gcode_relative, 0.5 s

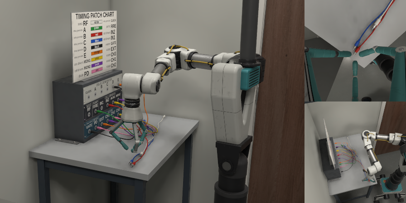R 399 70 45, 0 0 -100, -94 -34 0, 23, tips 0 -18 168, 15 9 167, -16 9 167. Base. Camera -414 1269 656, 50 -83 -26, -85 -52 2

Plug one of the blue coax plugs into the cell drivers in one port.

G91 G1 X16.5 Y-42.3 Z-29.3 A0.0 B0.1 C-0.9 S23.6
